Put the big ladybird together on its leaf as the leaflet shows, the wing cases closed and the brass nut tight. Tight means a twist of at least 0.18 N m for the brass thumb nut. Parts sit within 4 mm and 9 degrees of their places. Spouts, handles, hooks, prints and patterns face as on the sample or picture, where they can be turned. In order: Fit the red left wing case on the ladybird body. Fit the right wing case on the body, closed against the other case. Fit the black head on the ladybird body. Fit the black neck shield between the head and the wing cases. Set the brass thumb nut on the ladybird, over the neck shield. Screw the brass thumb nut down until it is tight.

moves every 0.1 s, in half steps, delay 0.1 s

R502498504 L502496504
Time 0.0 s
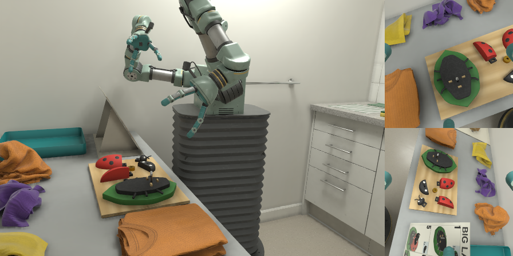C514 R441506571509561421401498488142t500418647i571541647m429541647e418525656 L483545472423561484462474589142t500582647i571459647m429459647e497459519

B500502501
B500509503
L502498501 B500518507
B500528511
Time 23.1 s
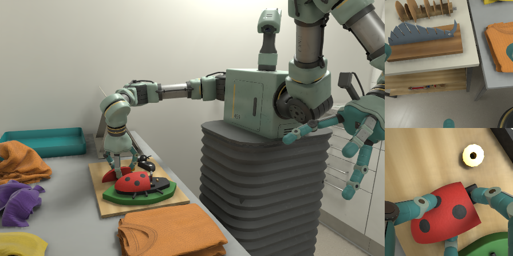C514 R435602497498597525591512459049t500475645i535520647m474519649e440542552 L557545373430562464439474575142t500582647i571459647m429459647e558459421

hold
R502492501
R503480502
R507460497498502499500
R510444490497508498500
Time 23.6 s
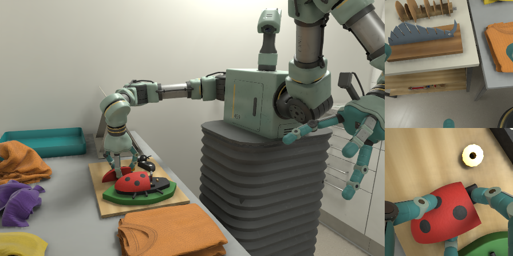C514 R435601497499597525591512459049t500476645i535520647m473520649e440541552 L557545373430562464439474575142t500582647i571459647m429459647e558459421

R522434472493520495500
R538434453490536493500e503474465
R555446429486552488500
R567458415485564482500
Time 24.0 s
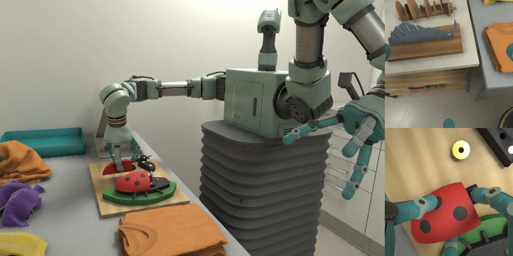C514 R439592492504597522586508449049t500476645i535520647m473520649e441537549 L557545373430562464439474575142t500582647i571459647m429459647e558459421

R568476414487566481500
R561492423488560482500
R546510445492544484500
R530518465495528489500
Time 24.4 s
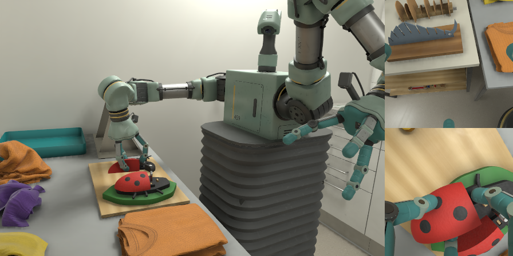C514 R449589479518598512565497424049t500476645i535520647m473520649e442543541 L557545373430562464439474575142t500582647i571459647m429459647e558459421

R517518483
R507514493
R504506498497502500500
R502502501
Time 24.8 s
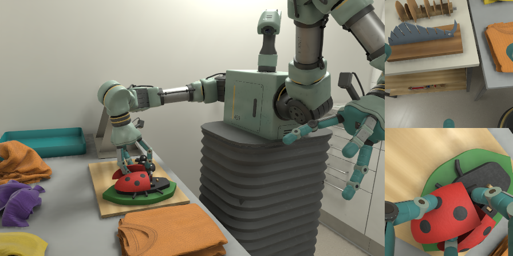C514 R452592475523597509558494419049t500476645i535520647m473520649e443546539 L557545373430562464439474575142t500582647i571459647m429459647e558459421

hold
hold
R499500504
R499502504
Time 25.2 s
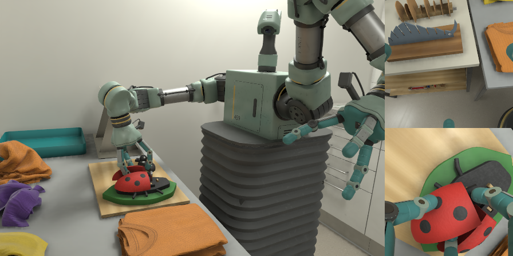C514 R452592475522597508557493418049t500476645i535520647m473520649e443547540 L557545373430562464439474575142t500582647i571459647m429459647e558459421

R499506504
R499508504500498500500
R499508504
R499506504
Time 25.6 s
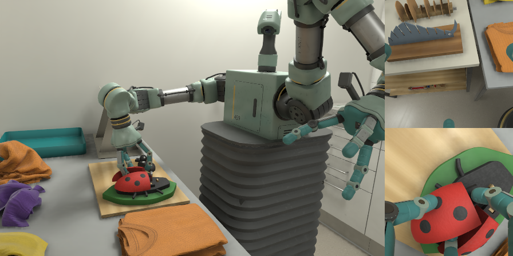C514 R452594475522597508558493419049t500476645i535520647m473520649e443548540 L557545373430562464439474575142t500582647i571459647m429459647e558459421

hold
hold
hold
Rt500493500m497502500
Rt500490500m496502500
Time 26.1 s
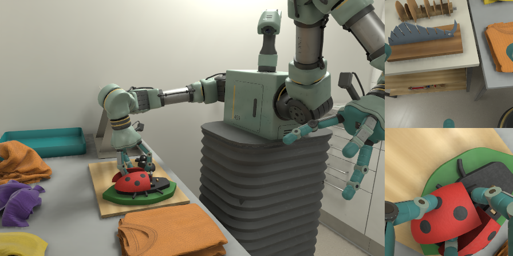C514 R452594475522597508558493419050t500474645i535520647m473520649e443548540 L557545373430562464439474575142t500582647i571459647m429459647e558459421

Rt500489500m494503500
Rt500496501m497501500
Rt500503500m500499499
Rt500505500
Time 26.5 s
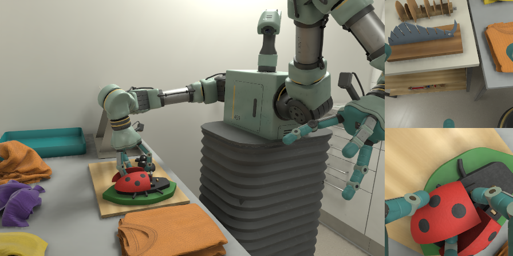C514 R452594475522597508558493419058t500467645i535520647m469522649e443548540 L557545373430562464439474575142t500582647i571459647m429459647e558459421

Rt500503501m500498499
Rt500500501m499498499
Rt500499501m498498498
hold
hold
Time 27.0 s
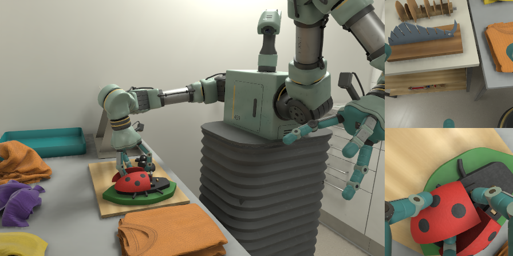C514 R452594475522597508558493419056t500469646i535520647m469519647e443548540 L557545373430562464439474575142t500582647i571459647m429459647e558459421

hold
R500486503
R500472503
R502448504499500502500
R504430512499502504500
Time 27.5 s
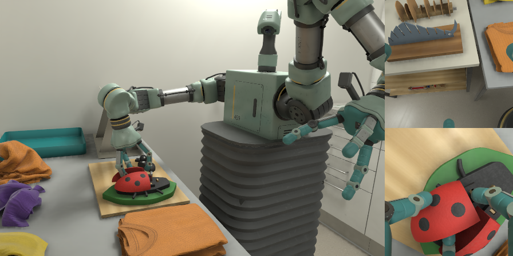C514 R452592475522597508558493419056t500469646i535520647m468519647e443546540 L557545373430562464439474575142t500582647i571459647m429459647e558459421

R507434532496508512500
R508450555495512521500
R512486580492518529500e486496583
R513516592490520535500
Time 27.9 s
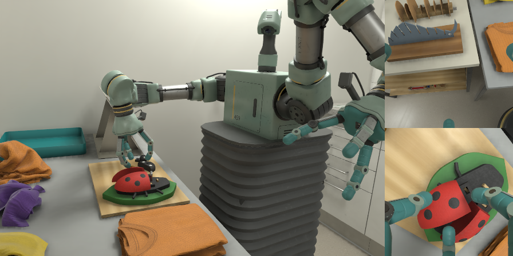C514 R452584480516599506555496417056t500469646i535520647m468519647e441542547 L557546373430562465439474575142t500582647i571459647m429459647e558459421

R511542581491518530500
R508556557492512521500
R504556530496504512500
R496548509499494504500
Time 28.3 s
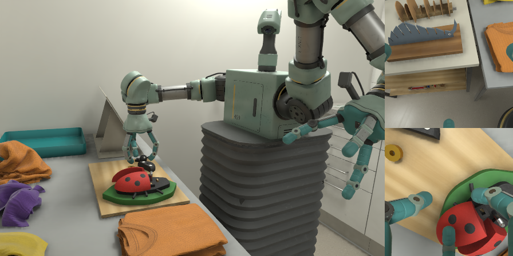C514 R453589491501600500548500412056t500469646i535520647m468519647e440547559 L557545373430562464439474575142t500582647i571459647m429459647e558459421

R489532495500484503500
R485516490500476500500
R482506485500470500500
R481500482500468500500
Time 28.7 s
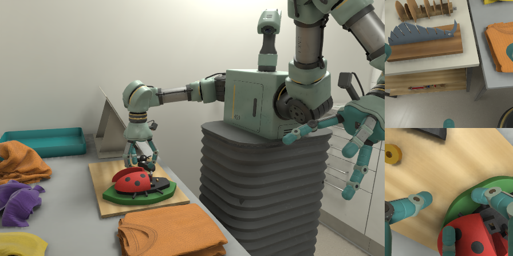C514 R451595490499600500555501416056t500469646i535520647m468519647e441548558 L557545373430562464439474575142t500582647i571459647m429459647e558459421

R482498480500466500500
R483498478500466500500m499501500
R485498477500466500500
R487496476500468500500
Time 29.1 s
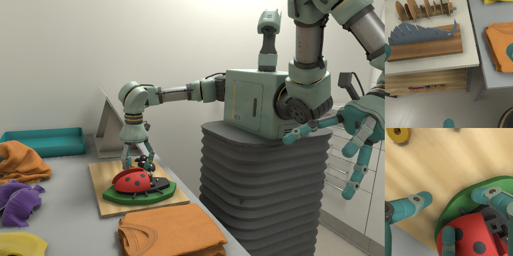C514 R449595487500600500569501427056t500469646i535520647m468518646e440546556 L557545373430562464439474575142t500582647i571459647m429459647e558459421

R491498481500472500500
R495498487500480500500
hold
R500496497499494502500
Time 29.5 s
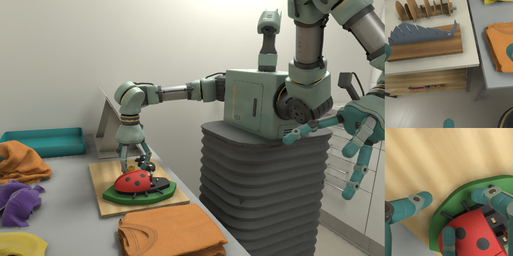C514 R447595484500600501578501438057t500469646i535520647m467519646e441545553 L557545373430562464439474575142t500582647i571459647m429459647e558459421

Rm500500501
hold
R500498503
hold
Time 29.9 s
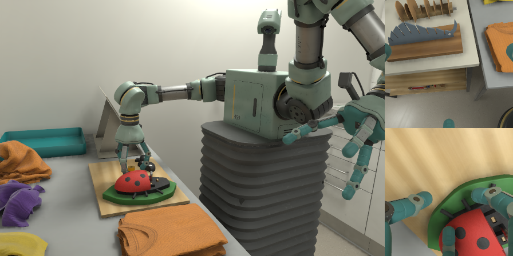C514 R447595484499600500579501439057t500469646i535520647m467519647e441545553 L557545373430562464439474575142t500582647i571459647m429459647e558459421

R500498503i496498500m505497500
R500494503i495498500
R501488506i495498500m505497500
R501474508500498500500i495497500
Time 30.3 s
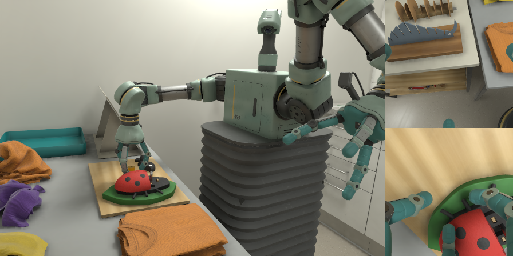C514 R447595484499600500579501439050t500469646i530518647m472516647e440544553 L557545373430562464439474575142t500582647i571459647m429459647e558459421

R502460514500494500500t500504499i494496498m507496497
R503448527499482502500t500500501i498498500m501500500
R507444546499468502500t500500501m499501500
R510450573499444504500i501501501
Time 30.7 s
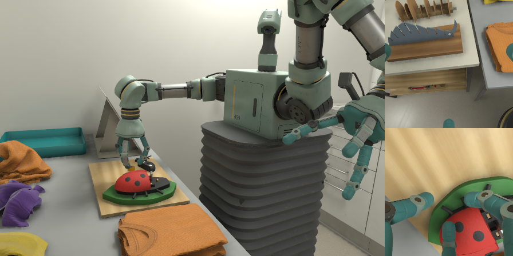C514 R447588487499600500583501445045t500469647i527515646m475515647e440540556 L557545373430562464439474575142t500582647i571459647m429459647e558459421

R512462597501424508500
R515472618502406511500
R514480630504396512500
R516484636505392511500
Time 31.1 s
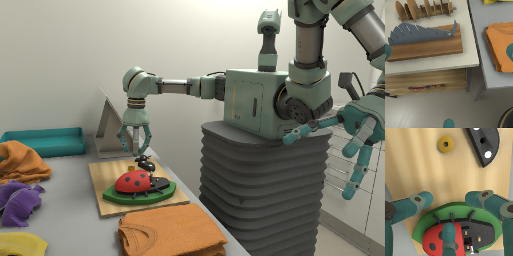C514 R448583502494600499599506485046t500469647i527516647m473516647e440533572 L557545373430562465439474575142t500582647i571459647m429459647e558459421

R518486638506390512500
R518488638508388513500
R517488635510390514500
R516488626512398514500
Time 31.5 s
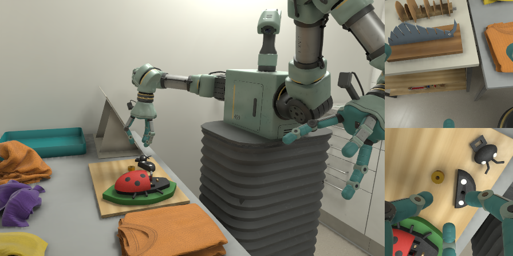C514 R450582523488599497590512542046t500469647i527516647m473516647e446528594 L557545373430562464439474575142t500582647i571459647m429459647e558459421

R515488611511408512500
R512490587510428510500
R509494563507448507500
R506496536505470503500
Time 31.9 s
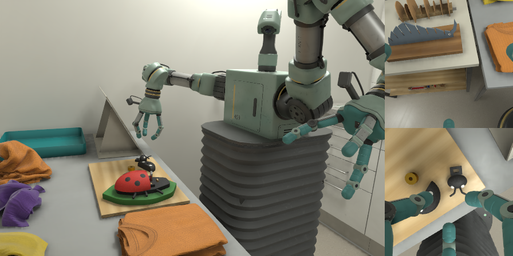C514 R452580537484599496566514574046t500469647i527516647m473516647e452526608 L557545373430562464439474575142t500582647i571459647m429459647e558459421

hold
hold
hold
hold
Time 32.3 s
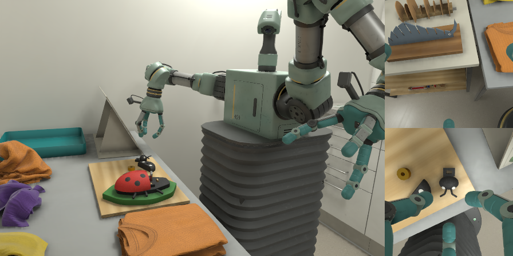C514 R452580540483599496558513580046t500469647i527516647m473516647e455526612 L557545373430562464439474575142t500582647i571459647m429459647e558459421

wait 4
R501498498
hold
hold
hold
R500506500
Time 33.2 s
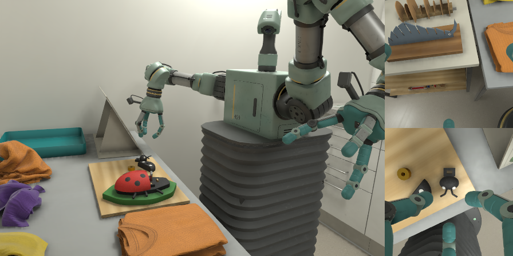C514 R452580540483599496558513580046t500469647i527516647m473516647e455526612 L557545373430562464439474575142t500582647i571459647m429459647e558459421

R498516499503500500500
R494538498504500498500
R491556496506500495500
R486576495506500495500
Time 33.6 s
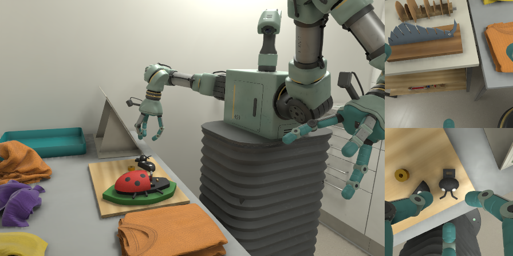C514 R451585539484599497558511580046t500469647i527516647m473516647e454528611 L557545373430562464439474575142t500582647i571459647m429459647e558459421

R486586495509500494500
R486586495
R490578497
R493562500
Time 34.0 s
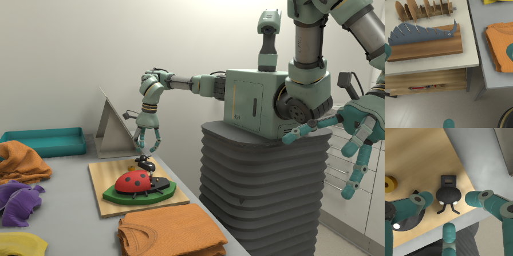C514 R449596539487599501559507581046t500469647i527516647m473516647e452532608 L557545373430562464439474575142t500582647i571459647m429459647e558459421

R496546502
R499530502500500500500
R497516500
R500508500
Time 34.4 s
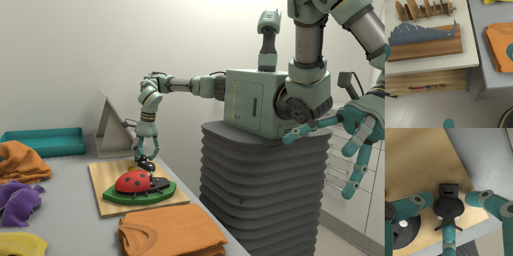C514 R448604539487599501559506581046t500469647i527516647m473516647e452537608 L557545373430562464439474575142t500582647i571459647m429459647e558459421

hold
hold
hold
Rt500505500i496498500m504498500
Rt500506500i495497500m504497500
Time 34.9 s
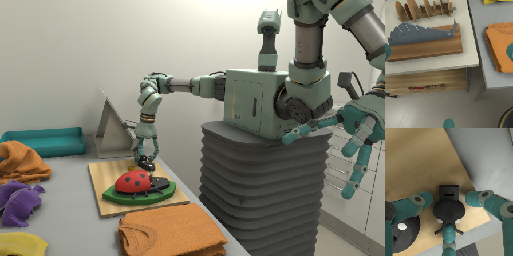C514 R448605539487599501559506581044t500471647i526515647m474515647e452537608 L557545373430562464439474575142t500582647i571459647m429459647e558459421

Rt500506500i495497500m504497500
Rt500506500i495497500m504497500
Rt500506500i495497500m505498500
Rt500506500i495497500m505498500
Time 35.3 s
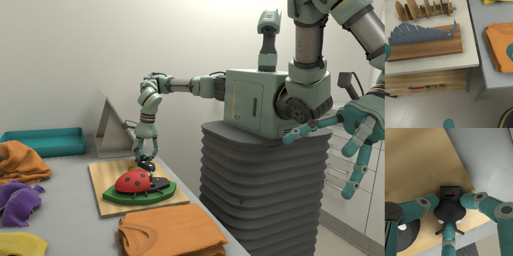C514 R448605539487599501559506581031t500478647i521512647m478512647e452537608 L557545373430562464439474575142t500582647i571459647m429459647e558459421

Rt500502499i497498499m503498499
Rt500505497i493496496m507496496
Rt500507496i491495495m509494495
hold
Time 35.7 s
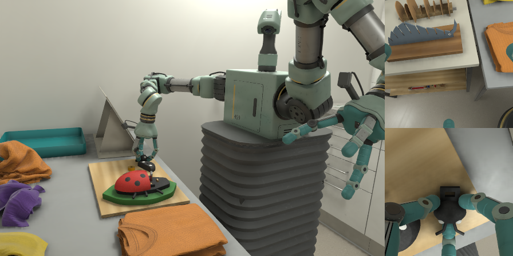C514 R448605539487599501559506581029t500479646i519511646m479512646e452537608 L557545373430562464439474575142t500582647i571459647m429459647e558459421

hold
R503488500
R506476499
R510458493500498500500
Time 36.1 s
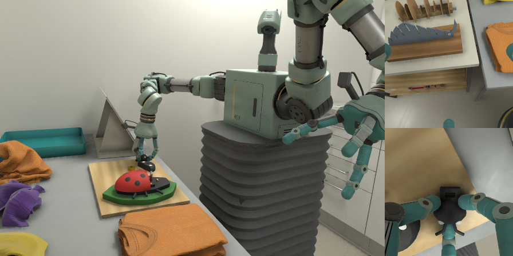C514 R448604539487599501559506581028t500480646i519511646m479512646e452537608 L557545373430562464439474575142t500582647i571459647m429459647e558459421

R515444482500496500500
R526438457500490500500
R535440429500484500500
R547454399501476498500
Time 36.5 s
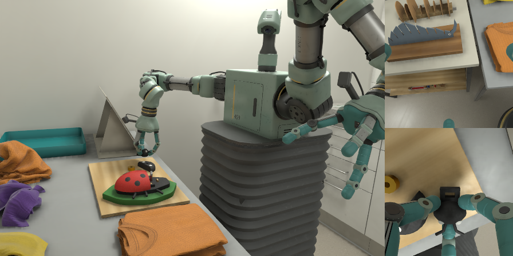C514 R451596534487599501556506583028t500480646i519511646m479512646e449533603 L557545373430562464439474575142t500582647i571459647m429459647e558459421

R554466374501472498500
R560478359501468498500
R562482353500466500500
R563484351500466500500i492497497
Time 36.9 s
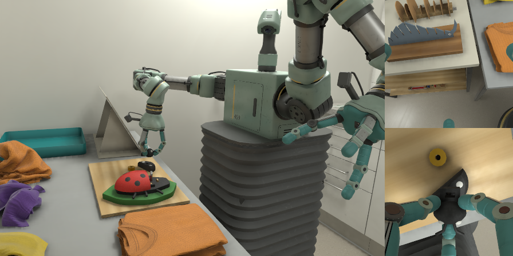C514 R459591514488599500542505591028t500480646i519511646m479512646e441531579 L556545373430562464439474575142t500582647i571459647m429459647e558459421

R563484351497464500500
R563484351497464500500
R562486353497466500500
R557494367500470500500
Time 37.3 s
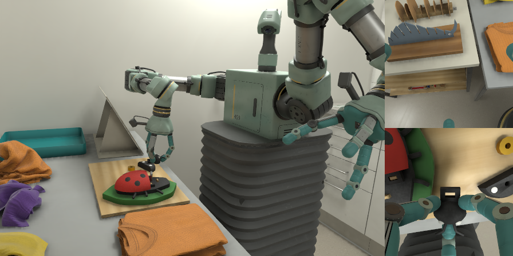C514 R469589491488599497524506597028t500480646i519511646m479512646e440529553 L557545373430562464439474575142t500582647i571459647m429459647e558459421

R549504385500474500500
R536514418500480500500
R524522446497486500500
R514520473
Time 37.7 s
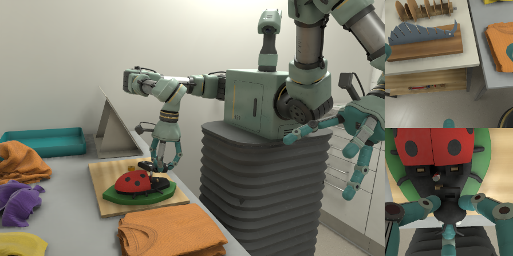C514 R475590476488599496513505599028t500480646i519511646m479512646e443528538 L557546372430562464439474575142t500582647i571459647m429459647e558459421

R507516490
R504508498
hold
hold
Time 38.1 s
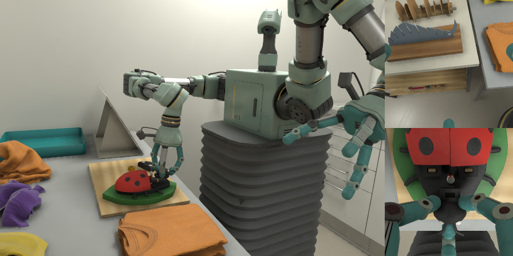C514 R476593473488599495511506599028t500480646i519511646m479512646e444531535 L557545373430562464439474575142t500582647i571459647m429459647e558459421

hold
R500498503
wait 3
R499498504
hold
hold
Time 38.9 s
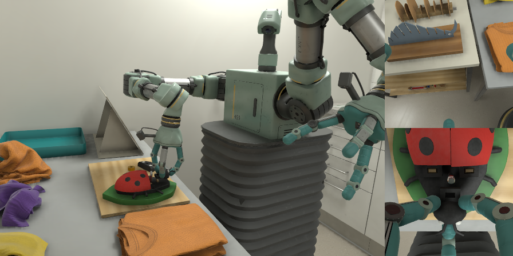C514 R476593473488599495511506599028t500480646i519511646m479512646e444531535 L557545373430562464439474575142t500582647i571459647m429459647e558459421

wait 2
R500498503
R499502502501498498500
R499506502
R499510502
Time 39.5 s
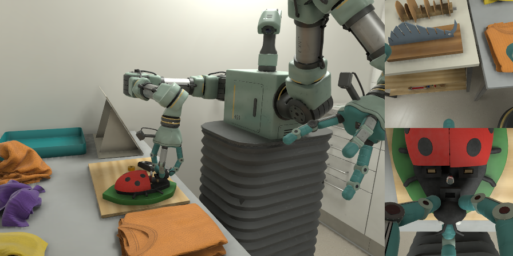C514 R475594474489599495510506599028t500480646i519511646m479512646e444531535 L557545373430562464439474575142t500582647i571459647m429459647e558459421

R500512503
R500512503
R500510503
R500508503
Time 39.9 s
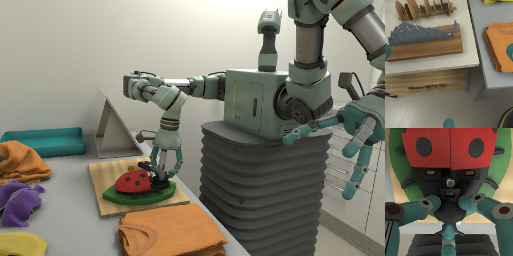C514 R475596474489599495510506599028t500480646i519511646m479512646e444533535 L557545373430562464439474575142t500582647i571459647m429459647e558459421

hold
hold
hold
hold
R500500503t500503499i496499499m505497498
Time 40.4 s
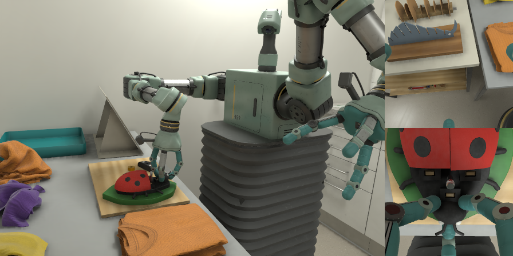C514 R475597474489599495510506599028t500480646i519511646m479512646e444533535 L557545373430562464439474575142t500582647i571459647m429459647e558459421

Rt500499500i499500500m501500500
Rt500498500i501501500m499501500
R500496503t500497500i502501500m498501500
Rt500497500i503502500m497502500
R502492504t500492500i507504500m493504500
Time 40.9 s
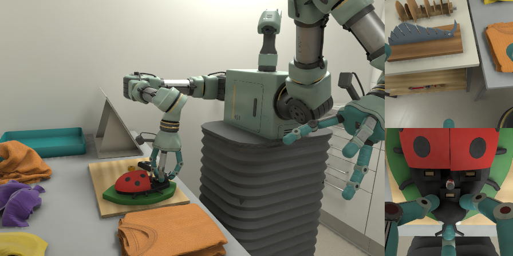C514 R475597474489599496510506599033t500477646i521513647m477513647e444533535 L557545373430562464439474575142t500582647i571459647m429459647e558459421

R503484502t500484500i514507500m487508500
R504474505498498499500t500478500i519511500m481511500
R502460514t500474500i523513500m478513500
R496450529500494500500t500474500i523513500m477513500
